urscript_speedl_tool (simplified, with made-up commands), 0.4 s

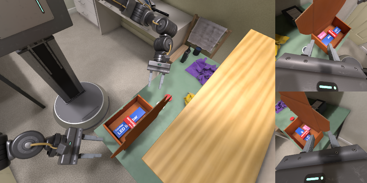R -116 524 64, 81 58 3, 3 0 -100, 45. L 120 540 361, -15 61 -78, -98 0 19, 45. Base. Camera 720, 5 86 51, 100 -6 0

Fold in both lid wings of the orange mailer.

right: speedl(in_tool([0.029, 0.056, 0.032, -0.04, 0.02, 0.03]), a=5)
right: rq_move(150)
left: speedl(in_tool([0.064, -0.151, 0.021, 0.31, 0.10, -0.24]), a=5)
left: rq_move(152)
set_base([0.000, 0.000, 0.000])
